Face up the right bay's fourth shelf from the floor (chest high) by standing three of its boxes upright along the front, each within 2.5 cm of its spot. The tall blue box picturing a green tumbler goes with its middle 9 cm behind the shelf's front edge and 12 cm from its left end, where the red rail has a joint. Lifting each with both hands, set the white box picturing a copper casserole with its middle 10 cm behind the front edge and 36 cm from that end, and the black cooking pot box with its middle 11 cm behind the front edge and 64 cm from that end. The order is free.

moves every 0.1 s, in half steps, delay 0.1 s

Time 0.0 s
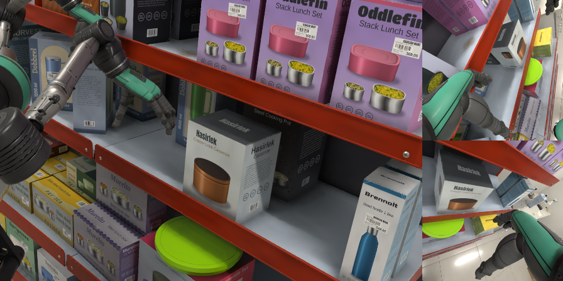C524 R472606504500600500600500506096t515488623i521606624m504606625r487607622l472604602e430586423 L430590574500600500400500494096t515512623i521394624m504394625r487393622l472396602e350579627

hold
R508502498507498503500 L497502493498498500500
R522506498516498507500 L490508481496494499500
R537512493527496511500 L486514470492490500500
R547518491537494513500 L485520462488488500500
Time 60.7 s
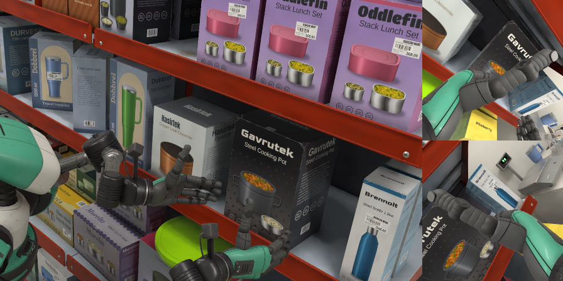C524 R540645467518502598598505482073t623519541i524609623m504605626r488604622l471604602e434683400 L514641483593519469471492405082t623481541i523384620m503384624r487396622l471396602e441649551

hold
hold
hold
hold
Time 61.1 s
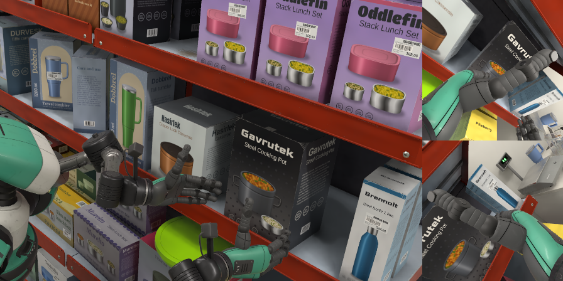C524 R540645467518502598598505482073t623519541i524609623m504605626r488604622l471604602e434683400 L514641483593519469471492405082t623481541i523384620m503384624r487396622l471396602e441650551

hold
hold
hold
hold
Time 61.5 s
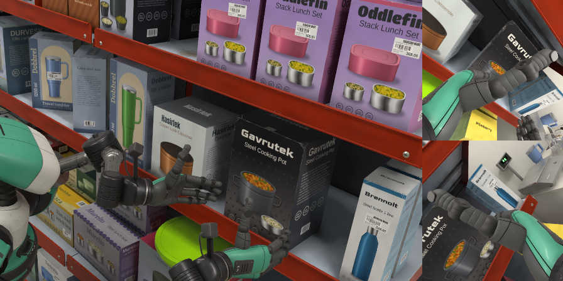C524 R540645467518502598598505482073t623519541i524609623m504605626r488604622l471604602e434683400 L514641483593519470471492405082t623481541i523384620m504384624r487396622l471396602e441650551

hold
hold
hold
hold
hold
hold
hold
hold
hold
hold
hold
hold
hold
hold
hold
hold
hold
hold
Rl501500500
hold
hold
hold
hold
hold
hold
hold
hold
hold
hold
hold
Rl501501500
hold
Rl501500500
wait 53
Ll501500501
hold
Ll501500500
hold
hold
hold
hold
hold
hold
hold
hold
hold
hold
hold
hold
hold
hold
hold
hold
hold
hold
hold
hold
hold
hold
hold
hold
hold
hold
hold
hold
hold
hold
hold
hold
hold
hold
hold
hold
hold
hold
hold
hold
hold
hold
hold
hold
hold
hold
hold
hold
hold
hold
hold
hold
done
